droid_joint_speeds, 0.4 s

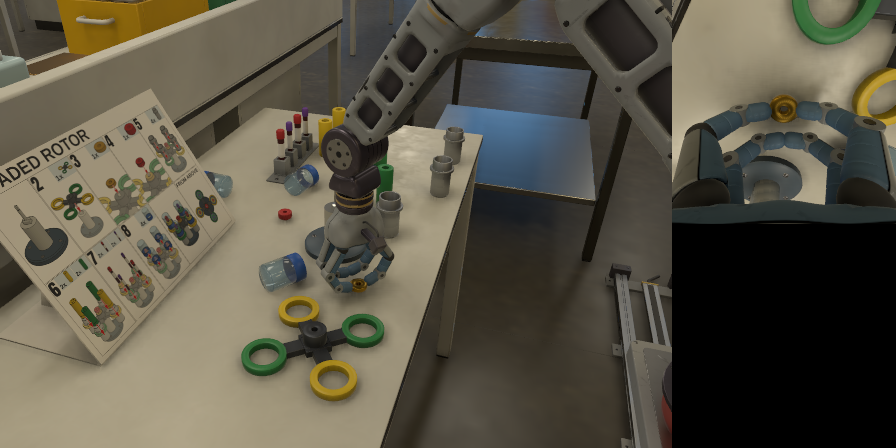R joints 21 42 105 0 34 -65, 806 -198 12, 0 0 -100, 71 70 0, 23, tips 18 -19 131, 18 20 131, -18 6 130, -18 -6 130. Torso joints 385. Base. Camera 595 547 601, 26 -81 -52, -95 -31 0

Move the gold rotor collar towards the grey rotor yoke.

[0.00, 0.02, 0.00, 0.00, -0.02, 0.00, 0.93, 0.000, 0.000, 0.000, 0.000, 0.000, 0.000, 0.000, 0.000, 0.000, 0.000, 0.000, 0.000, 0.000, 0.000, 0.000, 0.000]
